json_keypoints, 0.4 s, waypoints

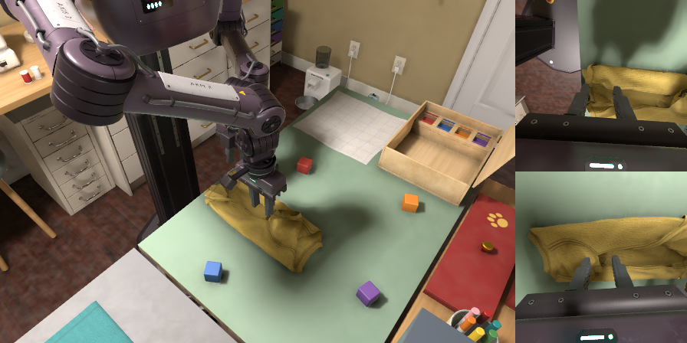R 414 3 76, 5 1 -100, -99 -13 -5, 33. L 254 48 70, 1 -10 -99, 99 14 0, 37. Base. Camera 832 -352 759, -54 44 -72, 64 77 -1
{"right": {"points": [407.4, 2.2, 195.9, 439.8, 6.8, 77.4, 387.4, -0.3, 74.6]}, "left": {"points": [252.2, 60.7, 189.2, 281.9, 52.2, 69.8, 225.6, 44.4, 69.9]}, "base": [0.0, 0.0, 0.000]}

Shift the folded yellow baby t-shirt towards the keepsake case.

{"right": {"points": [371.3, -57.0, 198.7, 405.5, -52.5, 80.4, 350.1, -59.9, 77.3]}, "left": {"points": [252.0, 60.2, 189.3, 281.8, 52.2, 70.0, 225.6, 43.9, 70.0]}, "base": [0.6, 0.1, 0.000]}
